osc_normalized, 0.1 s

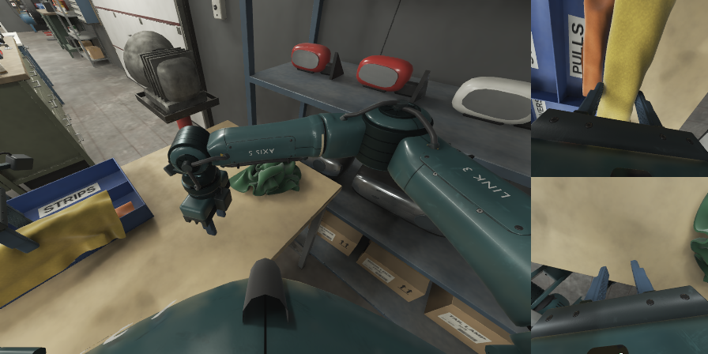R 358 116 130, 0 0 -100, 96 -27 0, 40. L 301 479 171, 2 1 -100, -71 -70 -2, 55. Base. Head 0 45. Camera 111 0 525, 71 0 -71, 0 -100 0

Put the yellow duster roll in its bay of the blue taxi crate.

[0.000, 0.000, 0.000, 0.000, 0.000, 0.000, 0.27, 0.061, 0.053, 0.001, 0.018, -0.017, 0.000, 0.11, 0.000, 0.000, 0.000, 0.000, 0.000]
